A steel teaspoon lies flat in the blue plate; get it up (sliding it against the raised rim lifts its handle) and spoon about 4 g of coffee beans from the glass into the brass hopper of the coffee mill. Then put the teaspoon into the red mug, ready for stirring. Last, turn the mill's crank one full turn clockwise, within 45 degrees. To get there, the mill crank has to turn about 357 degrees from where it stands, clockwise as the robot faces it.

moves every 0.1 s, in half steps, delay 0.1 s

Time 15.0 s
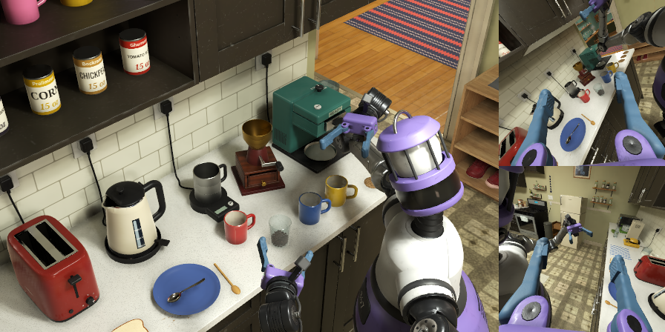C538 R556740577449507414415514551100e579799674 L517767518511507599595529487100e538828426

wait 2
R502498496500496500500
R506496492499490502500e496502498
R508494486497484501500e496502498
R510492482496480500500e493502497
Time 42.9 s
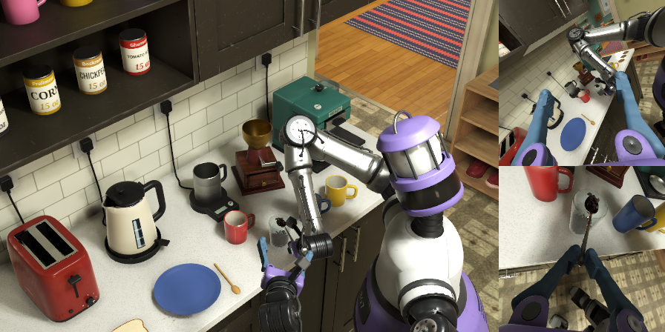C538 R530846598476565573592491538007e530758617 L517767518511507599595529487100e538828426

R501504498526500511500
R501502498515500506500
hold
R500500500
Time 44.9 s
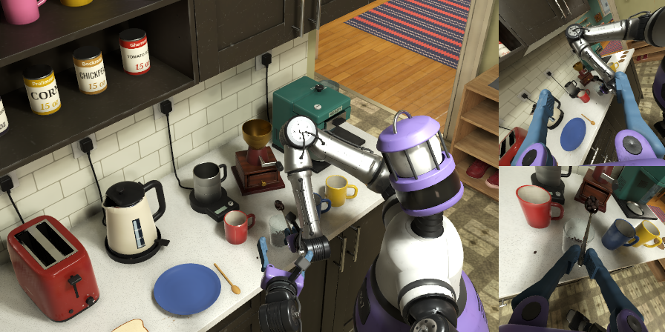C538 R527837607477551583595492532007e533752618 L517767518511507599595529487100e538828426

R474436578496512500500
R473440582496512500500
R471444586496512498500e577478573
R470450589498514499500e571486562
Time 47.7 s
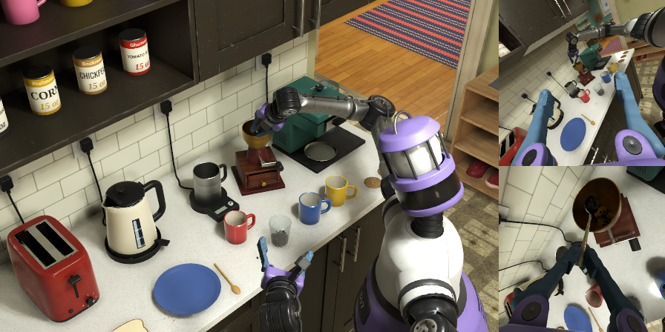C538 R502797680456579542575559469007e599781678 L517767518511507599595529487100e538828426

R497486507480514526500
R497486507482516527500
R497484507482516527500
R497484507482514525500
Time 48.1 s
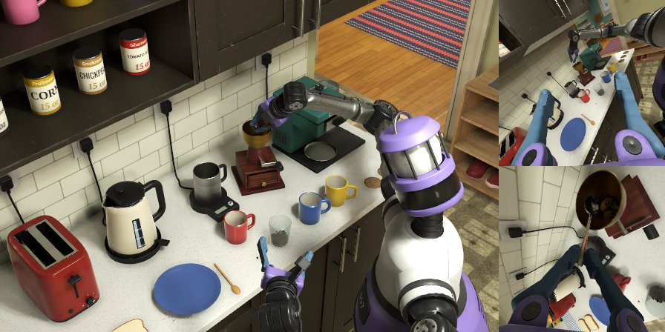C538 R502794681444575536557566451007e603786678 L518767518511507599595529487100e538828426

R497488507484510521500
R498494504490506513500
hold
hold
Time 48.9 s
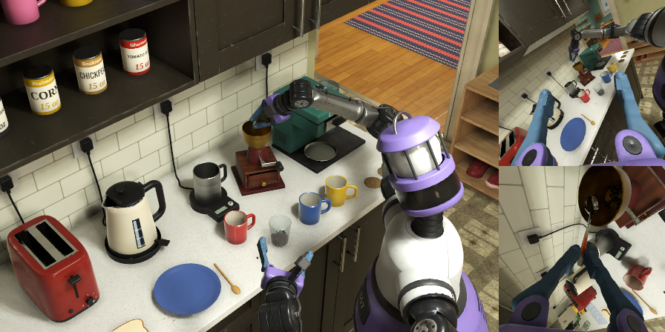C538 R501791683436569533542568439007e606790678 L517767518511507599595529487100e538828426

R514468454503478473500
R514480447503476473500
R516490444501474472500
R515498441501476472500
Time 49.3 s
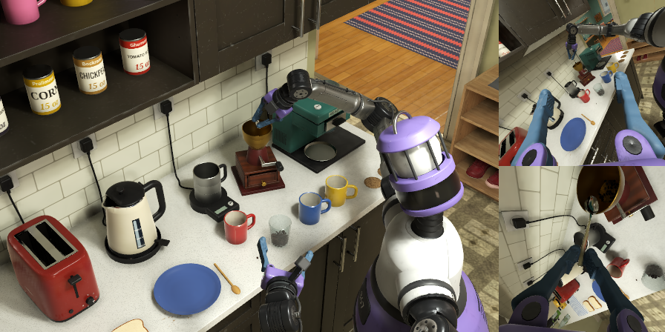C538 R504785673445580524563559449007e601782678 L517767518511507599595529487100e538828426

R516506439503476473500e481462494
R518512440503474473500
R520520443504472476500
R522530444506470476500
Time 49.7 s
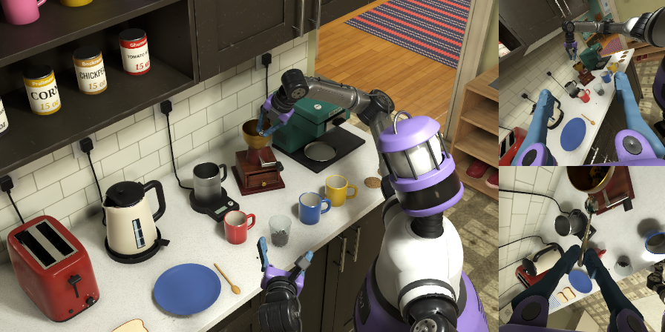C538 R507786660459589517582545464007e596774677 L517767518511507599595529487100e538828426

R523534447505470478500
R523536447507472479500
R522540449509472480500
R524542449509470480500
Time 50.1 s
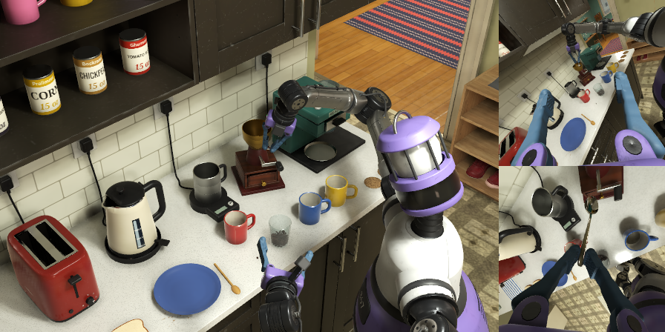C538 R512793648471595514594531486007e593772676 L517767518511507599595529487100e538828426

R524542449507470479500
R524542449507470479500e483484495
R524542449506470481500e480480491
R524540449508470482500e476480490
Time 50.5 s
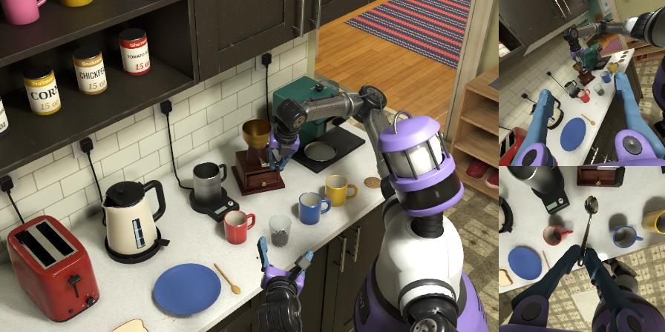C538 R518803637483597515598516510007e589770675 L517767518511507599595529487100e538828426

R527542444509470480500e467476486
R525546437507470479500
R526544426505474483500
R525542417506480487500
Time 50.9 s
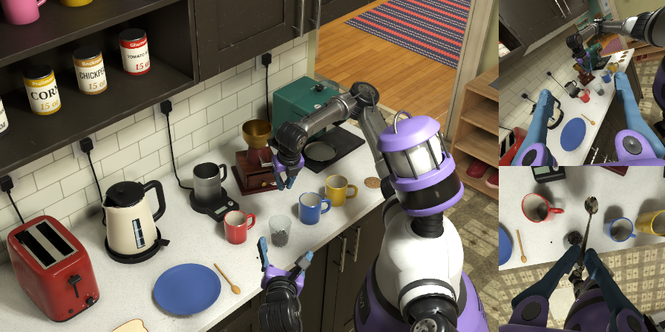C538 R523812624494598519594499534007e582764672 L518767518511507599595529487100e538828426

R520536415503488493500e438464462
R516530419e442466457
R512522438e456476466
R508512458
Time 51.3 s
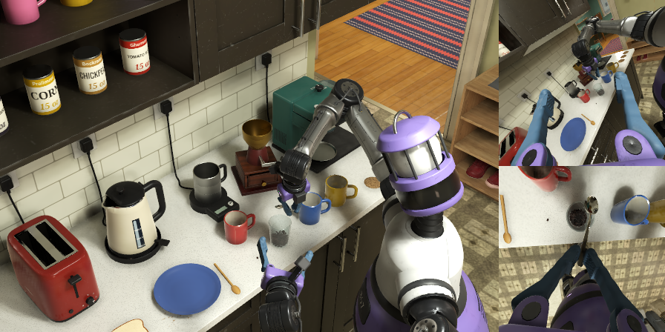C538 R528821606499598522590492543007e568757663 L517767518511507599595529487100e538828426

R503504479
hold
hold
hold
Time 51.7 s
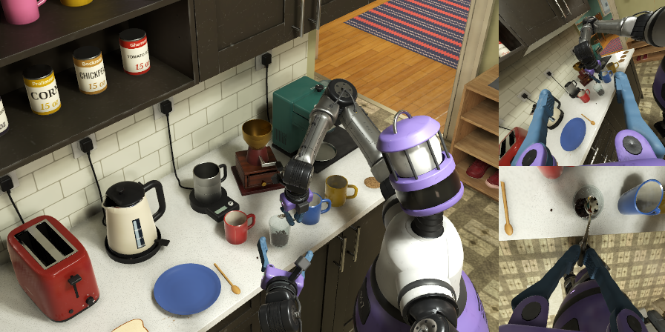C538 R529822600498598521590492543007e564755660 L517767518511507599595529487100e538828426

hold
R498496505487500494500
R496494509473500488500
R494494513466500487500
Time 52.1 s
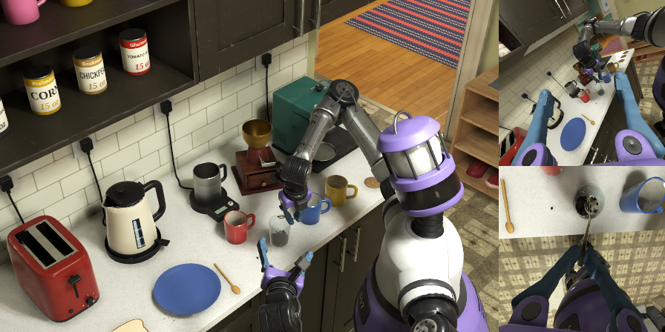C538 R529822601501599514590493543007e565756662 L517767518511507599595529487100e538828426

R494494513468500488500
R495496511469500486500
R493502512469498486500
R492512518469500486500
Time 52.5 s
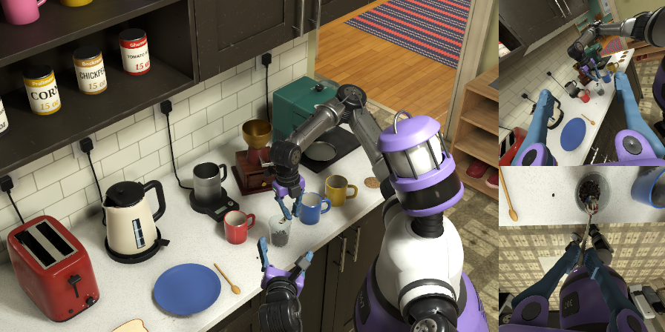C538 R528821603512599489589495545007e573765669 L518767518511507599595529487100e538828426

R493520521469500486500
R491530520470500489500
R491536520475500491500e516522509
R493534516485500494500
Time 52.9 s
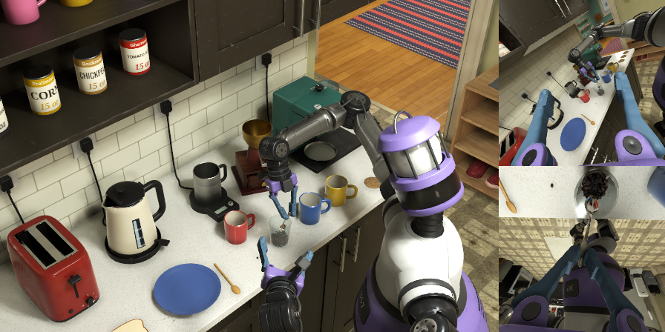C538 R526826608521592466589497546007e579774673 L518767518511507599595529487100e538828426

R496528509495500498500
R498526505
R498524505
R498524505507500503500
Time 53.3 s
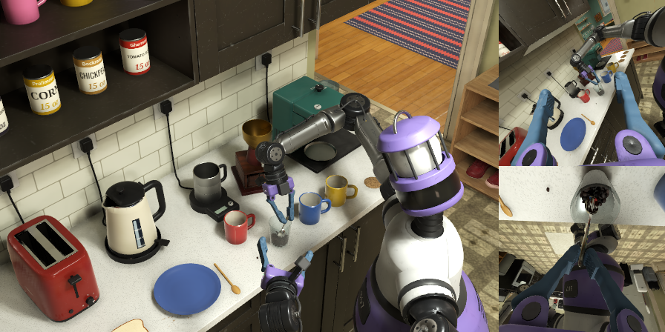C538 R525833610523590462588497547007e580776674 L518767518511507599595529487100e538828426

R498522504516500507500
R501516498524500510500
R502510496529500513500
R504504491533500514500
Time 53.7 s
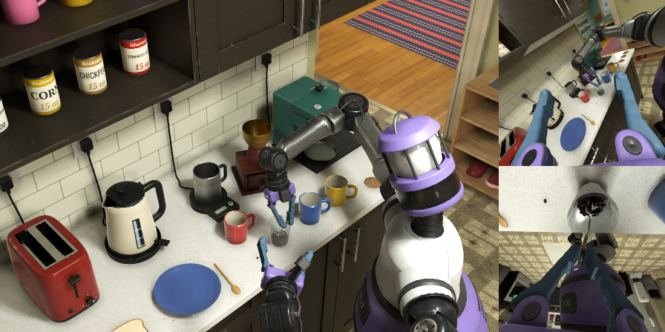C538 R525837610517595475589496546007e578776673 L517767518511507599595529487100e538828426

R506498485533500514500
R506496481533500514500e466464478
R508498482531500514500e462460472
R508500482531500514500
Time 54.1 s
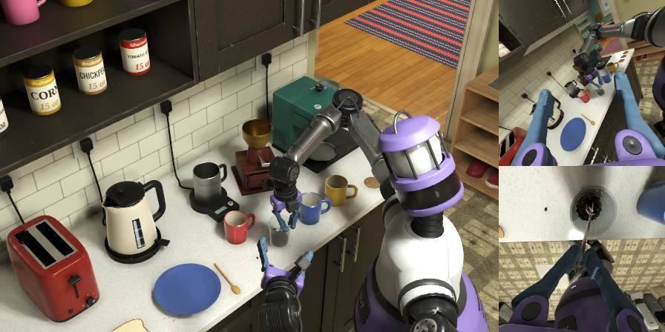C538 R526837607506600500589494545007e572770670 L518767518511507599595529487100e538828426

R508502482531500514500
R507506484531500514500
R507508484532500512500
R506510485532500512500
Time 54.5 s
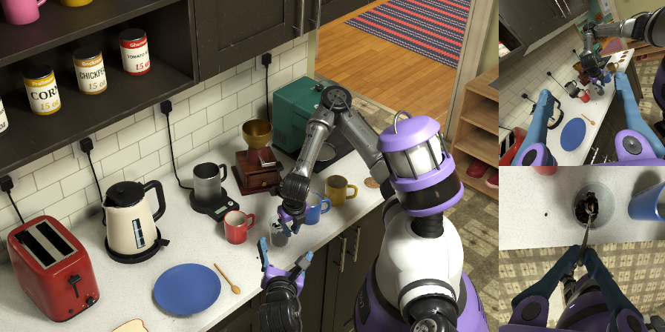C538 R528838603496597524590493543007e562762662 L518767518511507599595529487100e538828426

R506512485531500514500
R508514486531500514500
R506514487534500513500e434480412
R505516489534500513500
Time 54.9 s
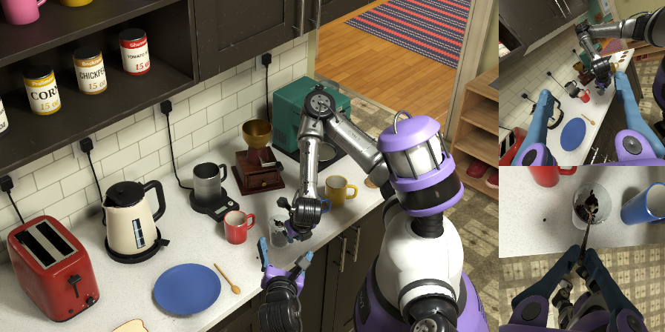C538 R529841600486587547591492541007e548757647 L518767518511507599595529487100e538828426

R504520491531500514500
R502520495531500514500
R502518495531500514500
R502514495531500514500
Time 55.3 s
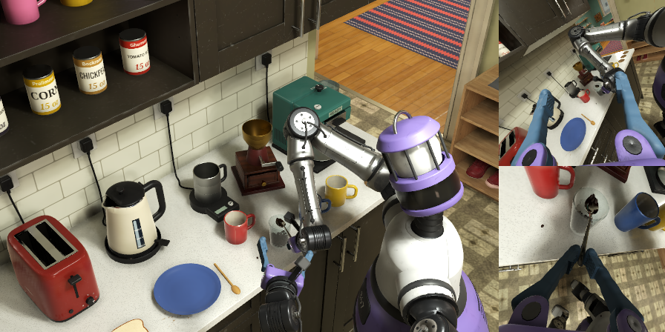C538 R530845598478571567592491539007e534757627 L518767518511507599595529487100e538828426

R502508496531500514500
R502504496529500513500
R502504496524498510500e484510421
R501502498515500506500
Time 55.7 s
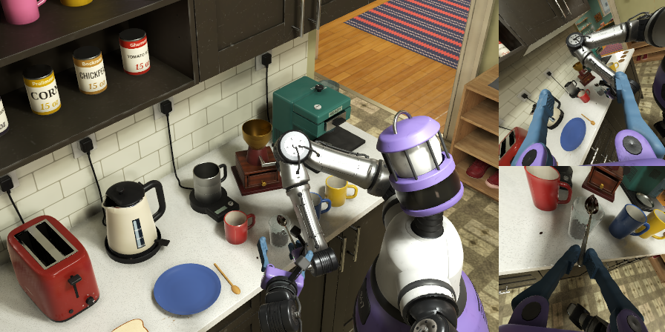C538 R530847597472551581592492537007e527762609 L517767518511507599595529487100e538828426

R500500500
hold
hold
hold
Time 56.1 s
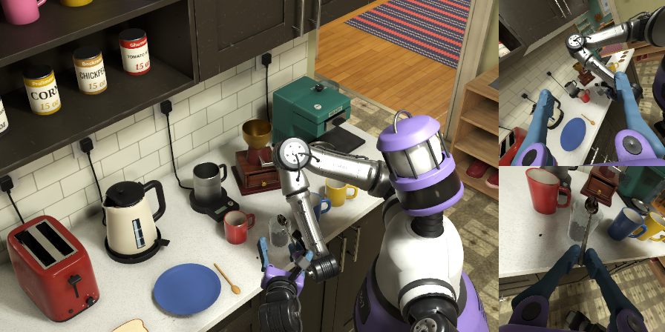C538 R530847597471547583593492537007e525762602 L517767518511507599595529487100e538828426

hold
hold
R499498502
R498492510
